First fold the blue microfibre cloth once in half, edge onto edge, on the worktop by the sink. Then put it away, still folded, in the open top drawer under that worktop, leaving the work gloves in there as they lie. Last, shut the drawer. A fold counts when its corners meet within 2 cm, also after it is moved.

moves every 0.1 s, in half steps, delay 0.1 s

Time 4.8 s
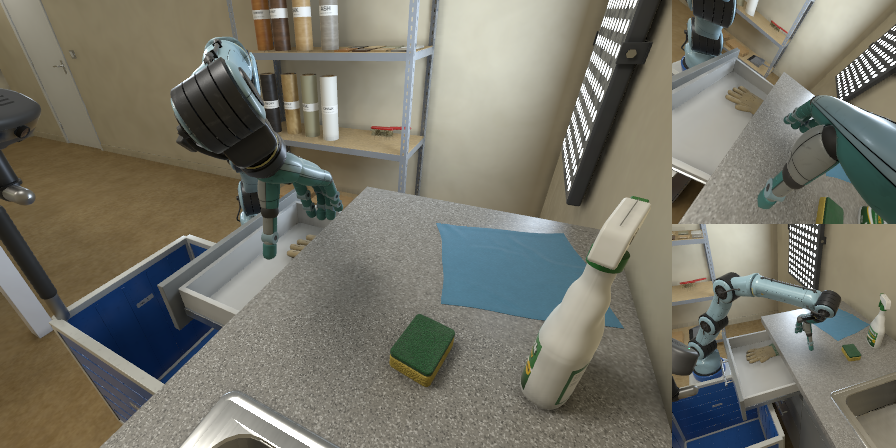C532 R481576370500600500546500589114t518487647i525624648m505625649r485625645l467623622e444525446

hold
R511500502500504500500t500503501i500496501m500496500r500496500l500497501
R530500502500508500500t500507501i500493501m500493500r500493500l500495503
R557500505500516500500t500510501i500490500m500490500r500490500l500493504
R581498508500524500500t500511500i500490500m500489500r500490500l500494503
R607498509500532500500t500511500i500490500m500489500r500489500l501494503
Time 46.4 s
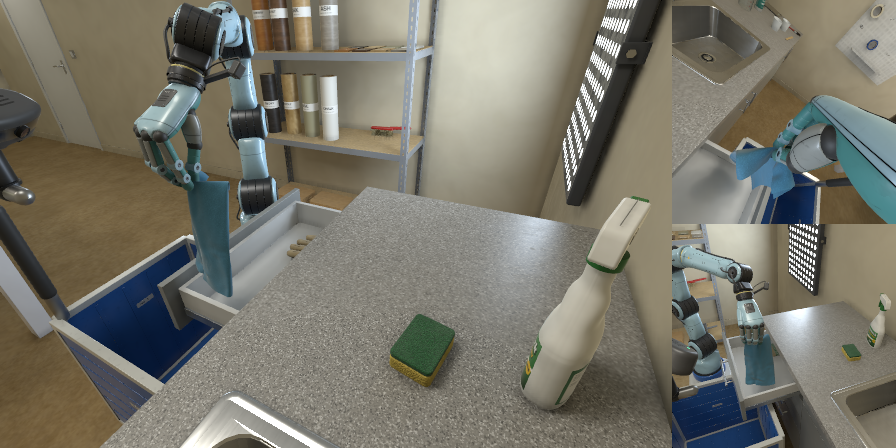C532 R430560391500600500454500411000t520548648i525563650m504557649r485557645l467560630e425508528

hold
hold
hold
hold
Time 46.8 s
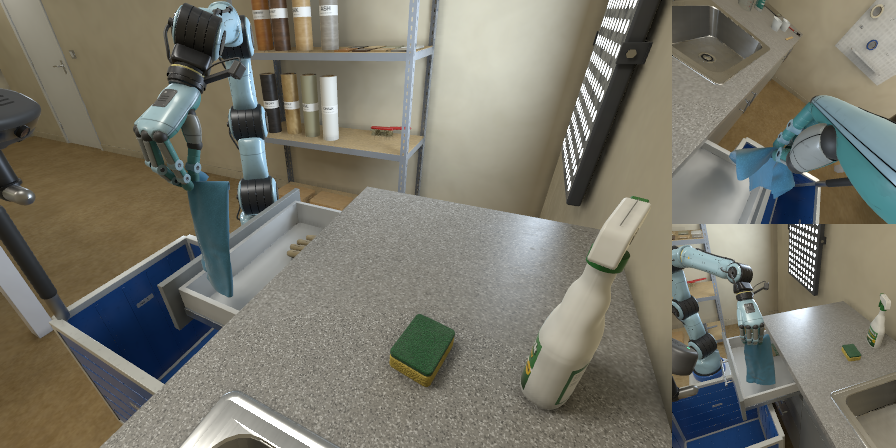C532 R430560391500600500454500411000t520548648i525563650m504557649r485557645l467560630e425508528

hold
hold
hold
hold
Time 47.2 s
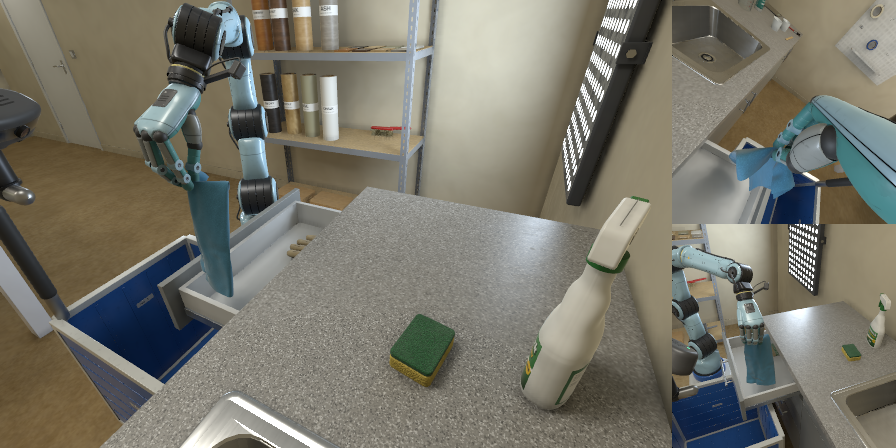C532 R430560391500600500454500411000t520548648i525563650m504557649r485557645l467560630e425508528

hold
hold
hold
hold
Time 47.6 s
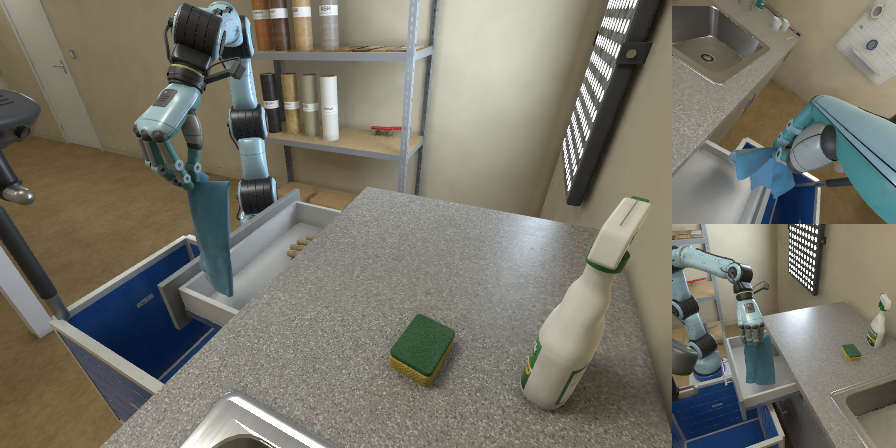C532 R430560391500600500454500411000t520548648i525563650m504557649r485557645l467560630e425508528

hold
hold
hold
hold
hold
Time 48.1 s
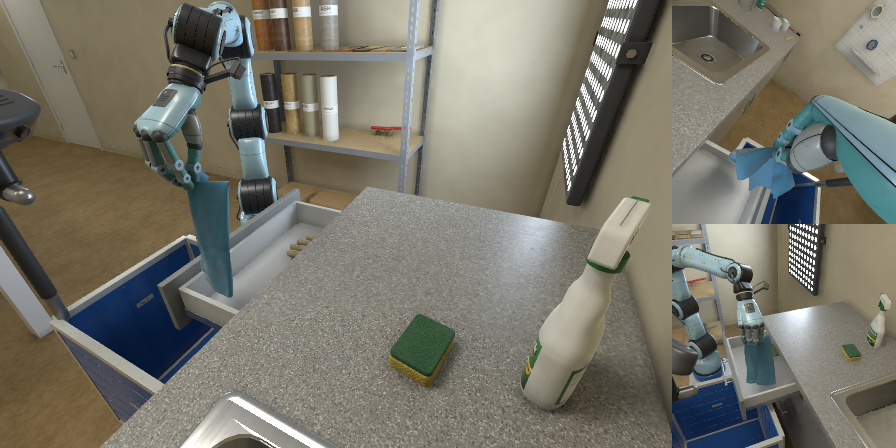C532 R430560391500600500454500411000t520548648i525563650m504557649r485557645l467560630e425508528

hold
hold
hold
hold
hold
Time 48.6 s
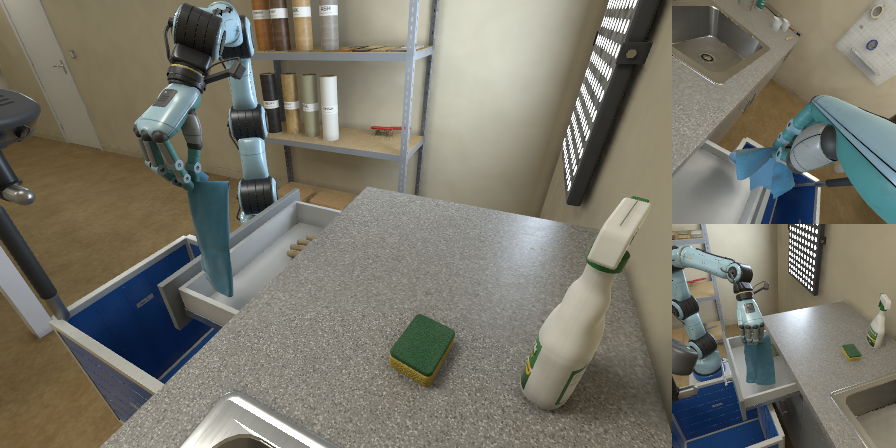C532 R430560391500600500454500411000t520548648i525563650m504557649r485557645l467560630e425508528

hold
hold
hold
R490500484
R482502466
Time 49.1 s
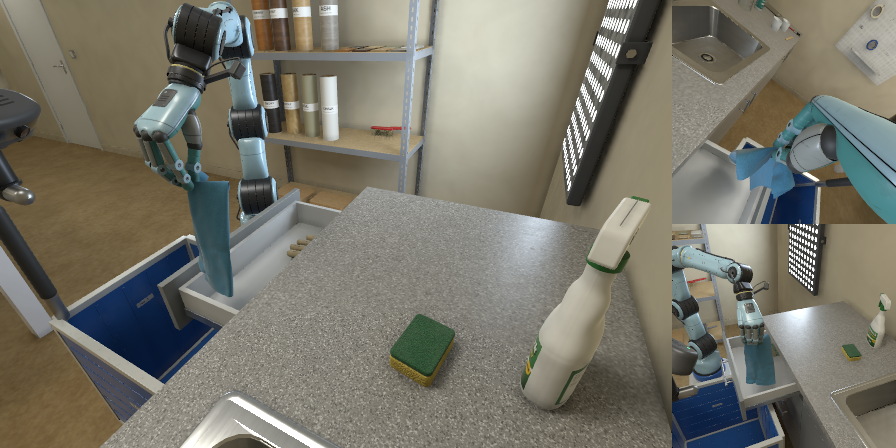C532 R430560391500600500454500411000t520548648i525563650m504557649r485557645l467560630e425508528

R471502448
R466502438
R465504434
R464504431
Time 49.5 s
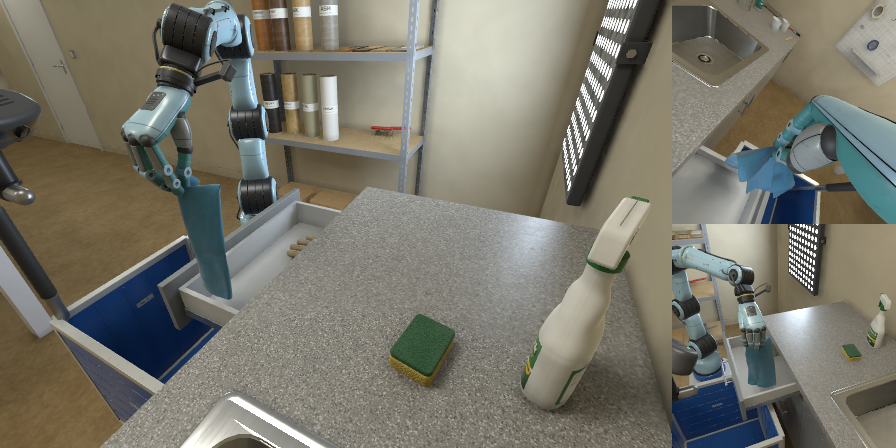C532 R426560384500600500454501411000t520548648i525563650m504557649r485557645l467560630e427507520

R465514434
R469526441
R478546459
R487560475
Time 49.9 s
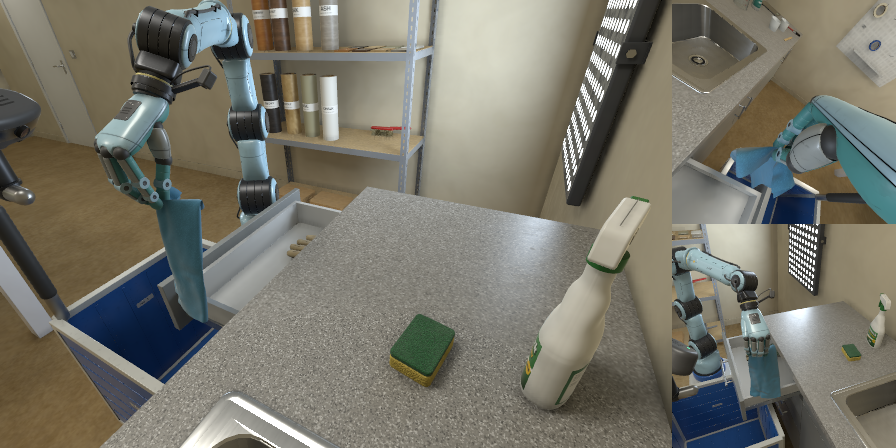C532 R421562374501600501454501411000t520548648i525563650m504557649r485557645l467560630e427507511

R492572491
R497576497
R505568510
R513554525
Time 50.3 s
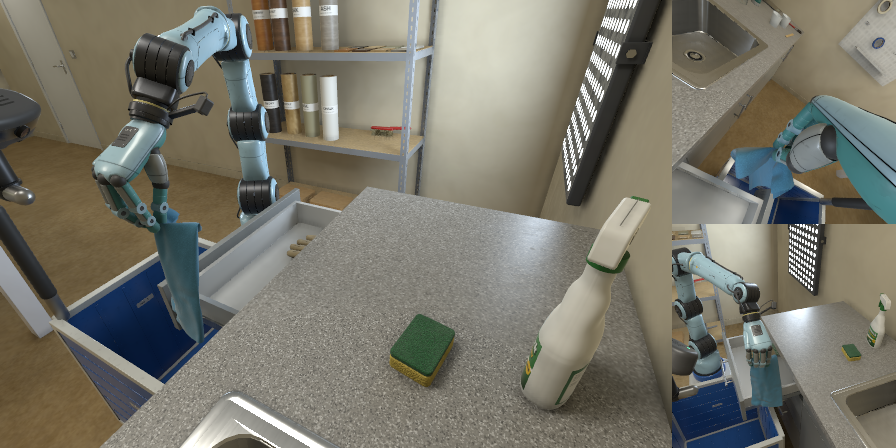C532 R420572372500600500454500411000t520548648i525563650m504557649r485557645l467560630e427507509

R526532547
R534512564
R540498575
R543496581
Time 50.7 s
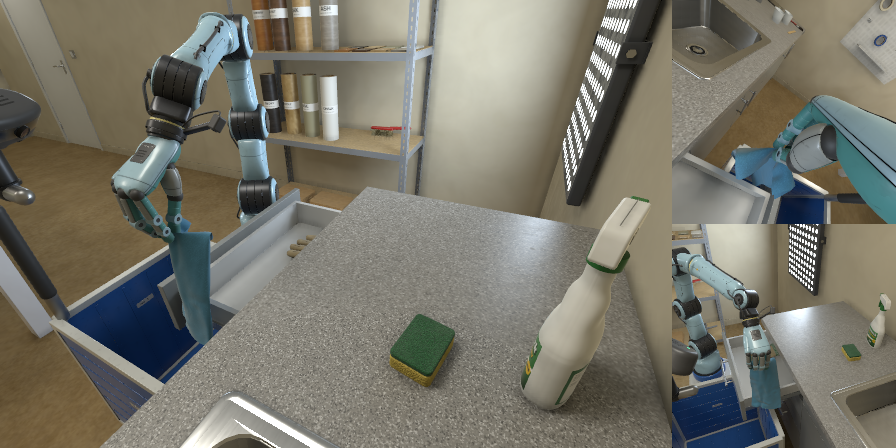C532 R424578379500600500454500411000t520548648i525563650m504557649r485557645l467560630e427508517

R542502582
R543512581
R540530578
R540546575
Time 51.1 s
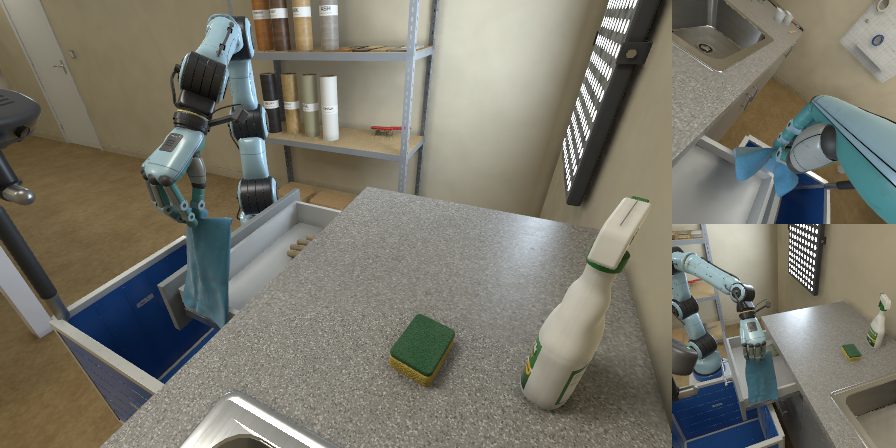C532 R430579391500600499454500411000t520548648i525563650m504557649r485557645l467560630e425509529

R539558571
R537564567
R534566564
R534570564
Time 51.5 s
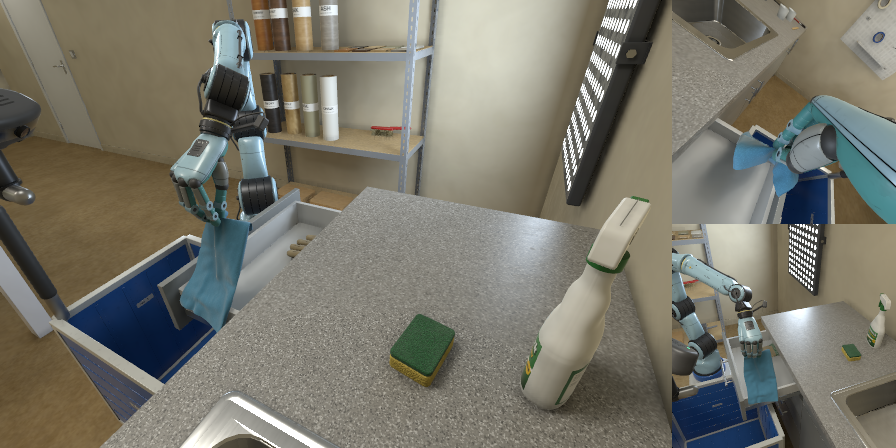C532 R435586401500600500454500411000t520548648i525563650m504557649r485557645l467560630e422510535

R532572563
R531576559
R529578555
R527580554
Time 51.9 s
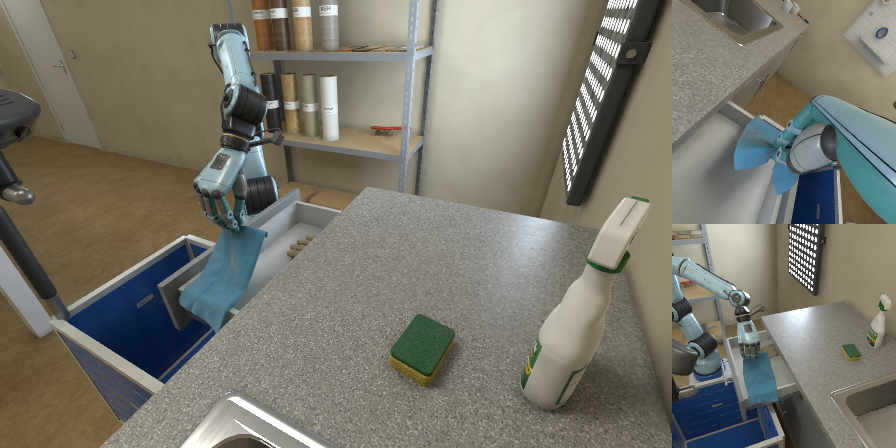C532 R441598412500600500454500411000t520548648i525563650m504557649r485557645l467560630e417513541

R527582551
R527584551
R526584549
R526582552
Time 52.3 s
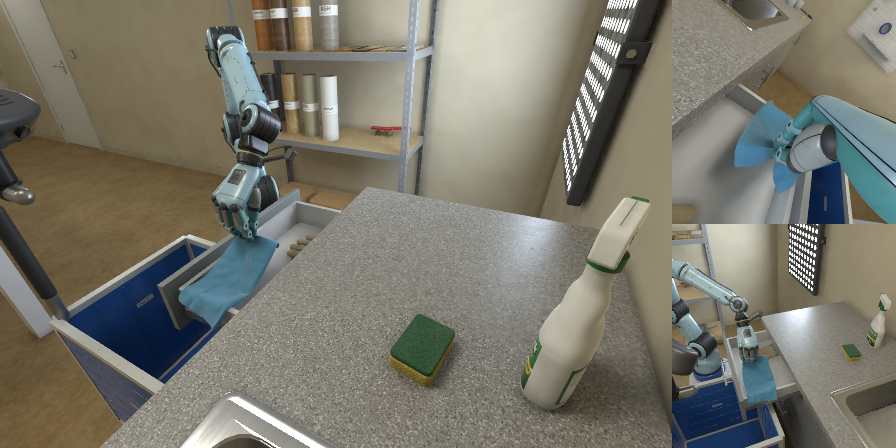C532 R445609419500600500454500411000t520548648i525563650m504557649r485557645l467560630e414514541

R529578555
R530574556500500500500
R532570557
R531566559
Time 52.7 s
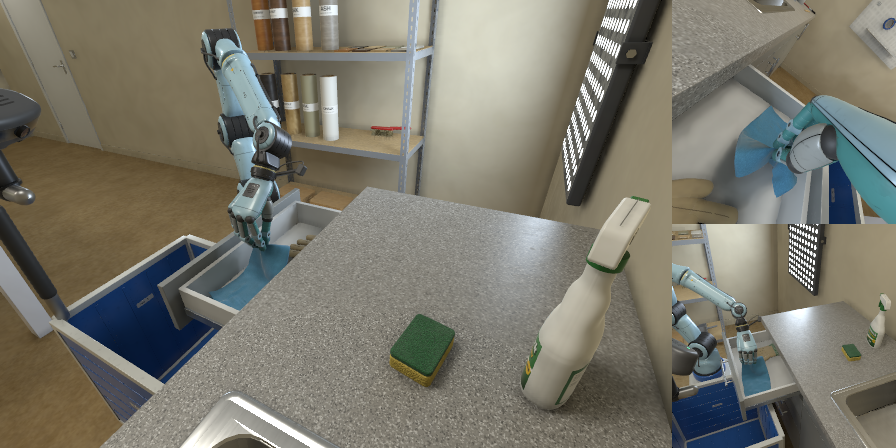C532 R449621427500600500454500411000t520548648i525563650m504557649r485557645l467560630e410516540

R529560555
R524556551
R519552538e489512479
R513548525e497510482
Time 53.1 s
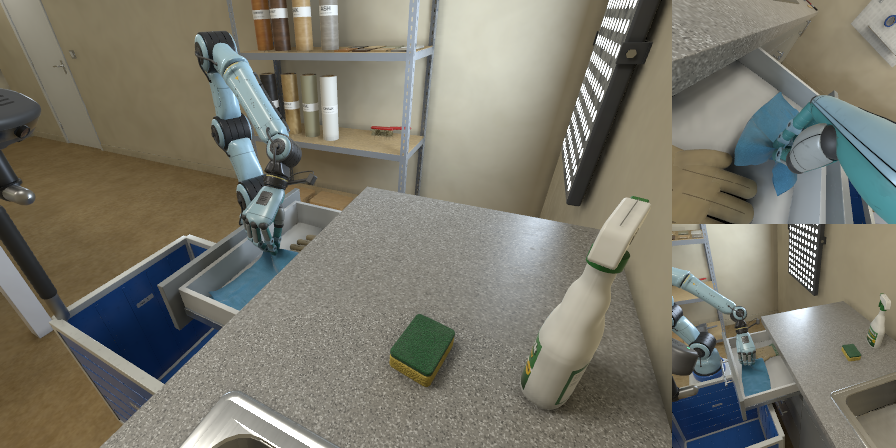C532 R453631435500600499454499411000t520548648i525563650m504557649r485557645l467560630e406517537

R508546515
R505542510
R503530505
hold
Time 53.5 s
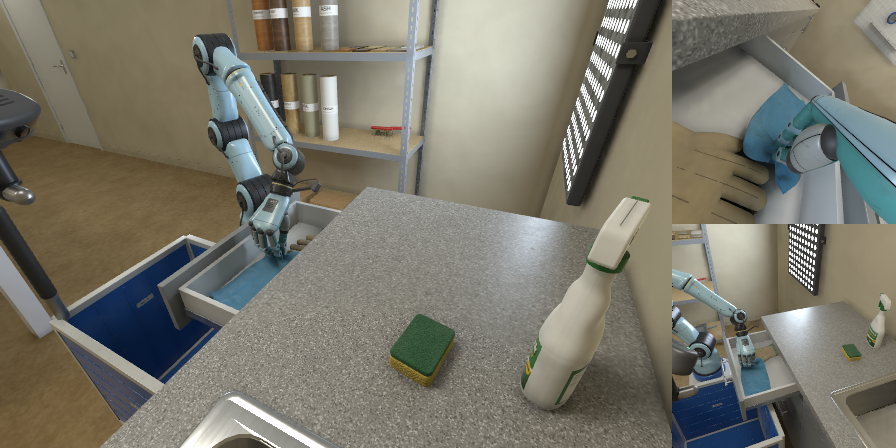C532 R455639439500600500454500411000t520548648i525563650m504557649r485557645l467560630e407519534

hold
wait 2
R498502499
Rt502526488i498485493m501497496r500505500l499504500
R497504497t499505497i499501498m501511500r500512500l499512501
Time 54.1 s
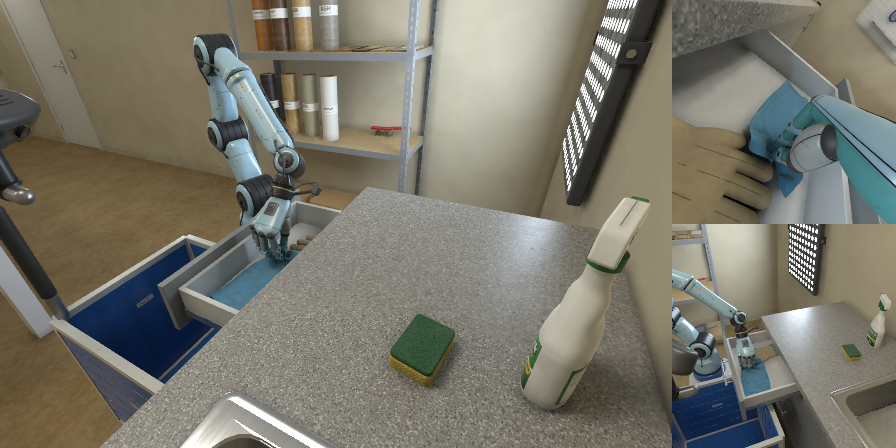C532 R455641439500600500454500411000t520548648i525563650m504557649r485557645l467560630e407519533

R498502496t498489500i500512499m501515500r500516501l499515500
R497502495t499485501i500516500m501514500r501511500l500516500
R497500495t499483501i500513499m500513500r500509499l501509499
R497496495t500493501i500504500m500506501r500505499
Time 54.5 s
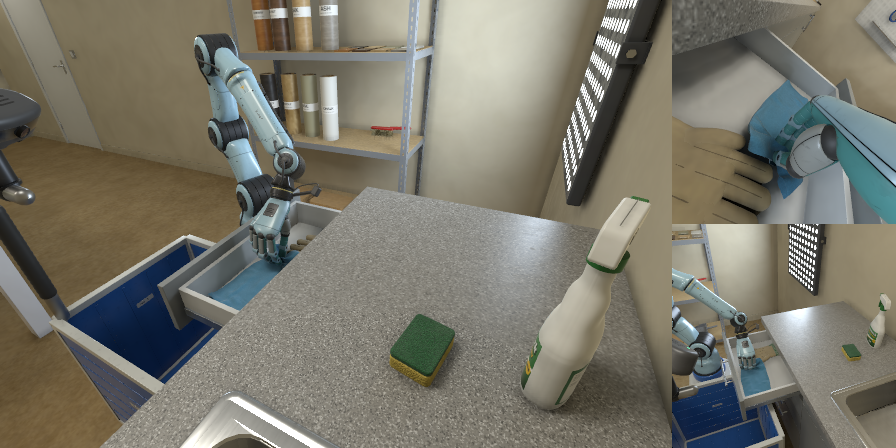C532 R455641439500600500454500411013t518541647i525573649m505571649r485572646l466575631e408519533

R498488496t500499500m500503500
R498474496
R500458497i500499500
R498438496
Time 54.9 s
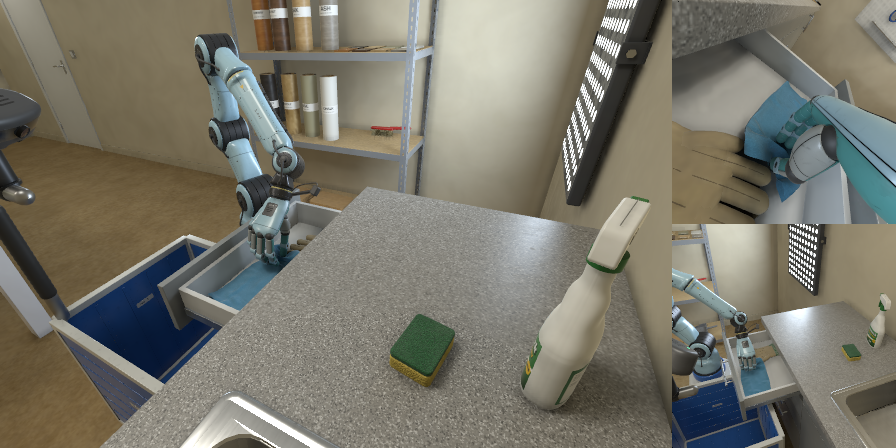C532 R455640438500600500454500411025t518534648i525577649m505577649r485577645l467579630e408518534

R497422495
R488410492500502500500
R480404490500504500500
R464400487500508500500
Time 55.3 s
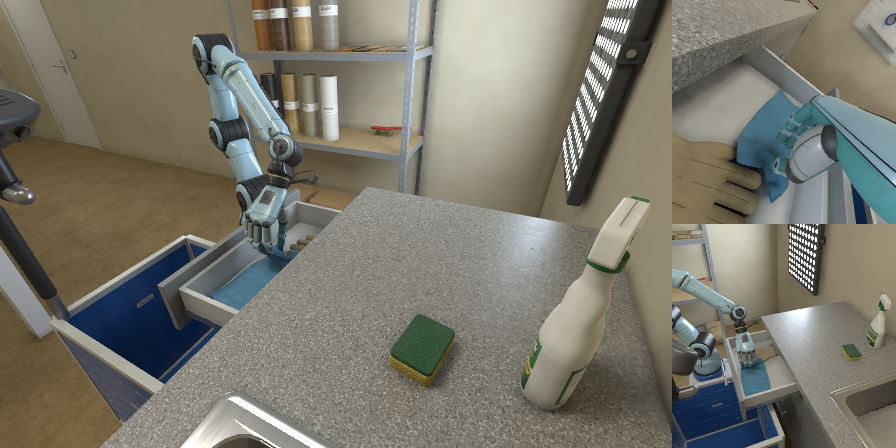C532 R454629437500600500454500411025t518534648i525577649m505577649r485577645l467579630e404519539

R449402485502512501500
R444408482502514501500
R444418482502512501500
R452434485500510500500
